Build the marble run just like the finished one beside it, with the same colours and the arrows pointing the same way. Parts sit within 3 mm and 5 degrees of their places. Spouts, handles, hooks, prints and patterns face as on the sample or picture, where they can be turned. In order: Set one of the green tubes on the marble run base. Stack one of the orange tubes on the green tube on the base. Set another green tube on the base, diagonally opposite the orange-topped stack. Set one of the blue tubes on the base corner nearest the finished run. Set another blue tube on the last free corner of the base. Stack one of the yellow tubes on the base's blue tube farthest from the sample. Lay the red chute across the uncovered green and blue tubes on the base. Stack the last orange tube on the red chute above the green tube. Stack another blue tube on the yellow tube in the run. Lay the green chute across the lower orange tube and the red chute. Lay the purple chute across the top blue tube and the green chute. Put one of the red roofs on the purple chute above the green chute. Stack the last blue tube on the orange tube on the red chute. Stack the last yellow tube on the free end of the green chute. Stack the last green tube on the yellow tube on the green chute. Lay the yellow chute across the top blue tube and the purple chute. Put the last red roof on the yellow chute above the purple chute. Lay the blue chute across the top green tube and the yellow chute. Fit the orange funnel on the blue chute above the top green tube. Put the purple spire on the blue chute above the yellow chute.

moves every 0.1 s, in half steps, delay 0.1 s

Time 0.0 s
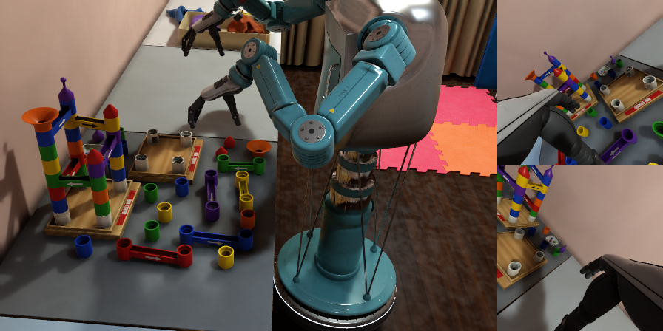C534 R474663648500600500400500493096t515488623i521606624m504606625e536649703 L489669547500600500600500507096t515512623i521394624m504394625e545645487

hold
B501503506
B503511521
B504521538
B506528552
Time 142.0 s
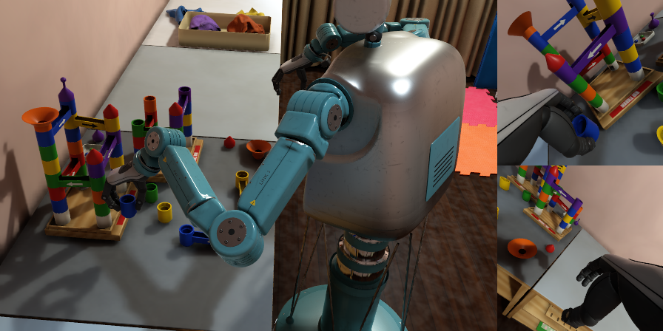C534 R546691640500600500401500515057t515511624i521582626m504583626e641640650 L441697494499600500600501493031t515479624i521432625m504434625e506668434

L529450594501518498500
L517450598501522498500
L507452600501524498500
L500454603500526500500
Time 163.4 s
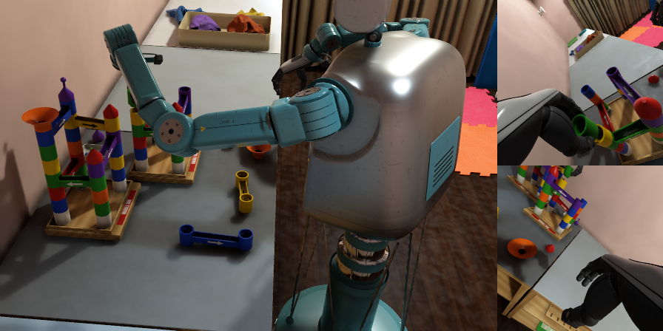C534 R546691640500600500401500515057t515511624i521582626m504583626e641640650 L432663569501600500520500402031t515477624i521431625m504432625e472650496

hold
hold
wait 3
L501506498498500496500
L503510500499500492500
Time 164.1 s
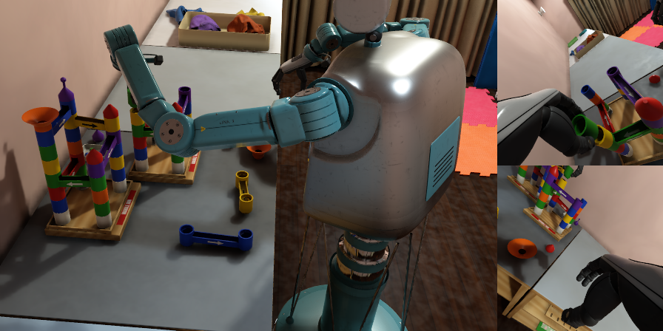C534 R546691640500600500401500515057t515511624i521582626m504583626e641640650 L432663569500600501520500402031t515477624i521431625m504432625e472650496

L502512501
L500514500500500497500
L500518500
L500518500
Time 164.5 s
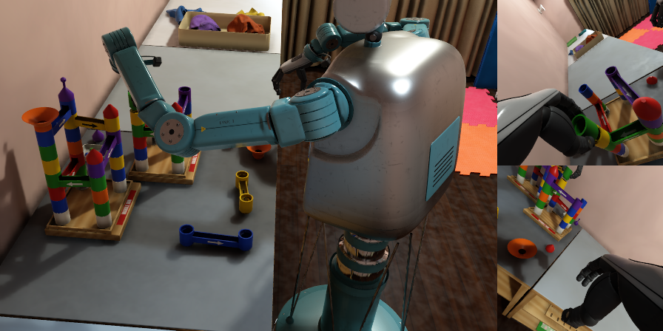C534 R546691640500600500401500515057t515511624i521582626m504583626e641640650 L432666569504600500520499402031t515477624i521431625m504432625e472650497

L500512500
Lt503484497m500504499
hold
hold
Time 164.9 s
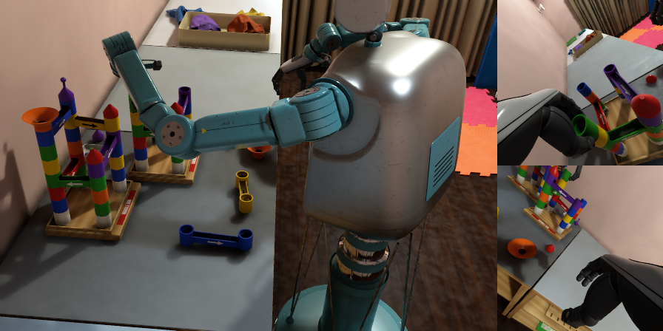C534 R546691640500600500401500515057t515511624i521582626m504583626e641640650 L432668569504600500520499402031t515478624i521431625m504432625e473652496

L500508500t503475493i499517495m501507498
L500512500t504467489i499522493m501510497
L501516498t504467488i499522492
L500522497t504466488i499523492m500511497
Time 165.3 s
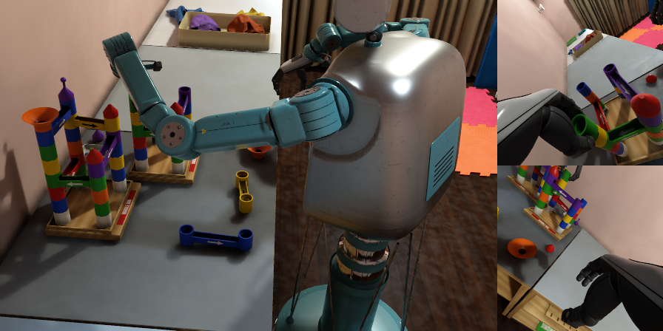C534 R546691640500600500401500515057t515511624i521582626m504583626e641640650 L433669569504600500520499402030t515477624i521431625m504433625e473652496

L500524497m500511496
L501528496
hold
hold
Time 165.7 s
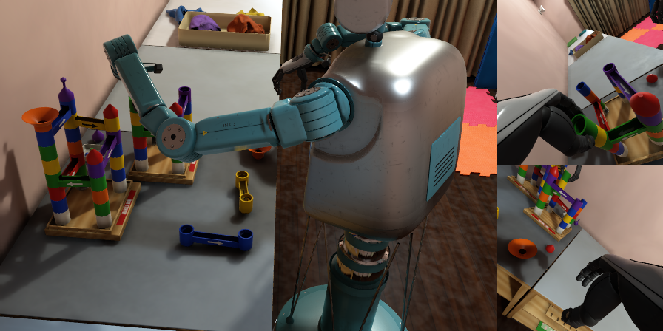C534 R546691640500600500401500515057t515511624i521582626m504583626e641640650 L433669569503600501520500402029t515477624i521432625m503433625e473653495

L498514499t502474492i500518495m501508497
L500504500t501491498i500506499m500503499
L500502500t500501500i500499500m500499500
Lt500501500i499499500m500499500
